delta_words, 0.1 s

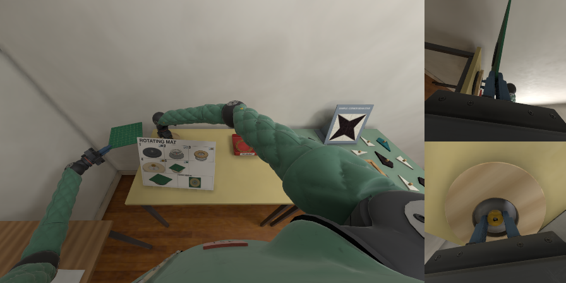R -321 776 687, 0 100 0, 71 0 -70, 34. L -671 728 591, 58 0 82, 0 -100 0, 5. Base. Head -14 48. Camera 815, 0 75 66, 100 -1 0

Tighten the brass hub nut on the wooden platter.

R down 3 cw 25 close 33 L up 1 tipaway 1 close 5 B500500500
